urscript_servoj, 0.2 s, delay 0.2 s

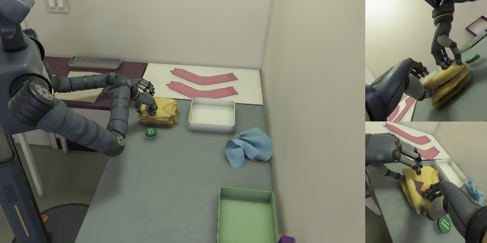R joints 40 -1 -64 88 7 -83 63, 505 126 65, -2 10 -99, 99 11 -1, 28, tips 16 28 123, 21 70 125, 4 72 125, -13 70 121, -27 72 109. L joints 4 29 -4 83 124 -51 -99, 547 215 78, 53 -60 -59, -34 49 -80, 42, tips 15 -18 124, 21 -74 125, 4 -75 126, -13 -75 121, -27 -77 109. Torso joints 738. Base. Camera 153 -1204 1042, 30 74 -60, 93 -37 1
servoj([0.6960, -0.0221, -1.1221, 1.5375, 0.1145, -1.4528, 1.0967]) # right
rq_move(180) # right
set_thumb([0.016, 0.028, 0.123]) # right
set_index([0.021, 0.070, 0.125]) # right
set_middle([0.004, 0.072, 0.125]) # right
set_ring([-0.013, 0.070, 0.121]) # right
set_little([-0.027, 0.072, 0.109]) # right
servoj([0.0759, 0.5092, -0.0777, 1.4401, 2.1596, -0.8878, -1.7312]) # left
rq_move(145) # left
set_thumb([0.015, -0.018, 0.124]) # left
set_index([0.021, -0.074, 0.125]) # left
set_middle([0.004, -0.075, 0.126]) # left
set_ring([-0.013, -0.075, 0.121]) # left
set_little([-0.027, -0.077, 0.109]) # left
set_torso([0.738])
set_base([0.000, 0.000, 0.0000])

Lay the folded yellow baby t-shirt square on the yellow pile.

rq_move(186) # right
set_thumb([0.016, 0.028, 0.124]) # right
set_index([0.021, 0.068, 0.125]) # right
set_middle([0.004, 0.069, 0.125]) # right
set_ring([-0.013, 0.066, 0.121]) # right
set_little([-0.028, 0.067, 0.109]) # right
servoj([0.0341, 0.5769, -0.0899, 1.5128, 2.1264, -0.8434, -1.6278]) # left
rq_move(146) # left
set_thumb([0.015, -0.019, 0.124]) # left
set_index([0.021, -0.075, 0.125]) # left
set_middle([0.004, -0.074, 0.126]) # left
set_base([0.000, 0.000, 0.0002])
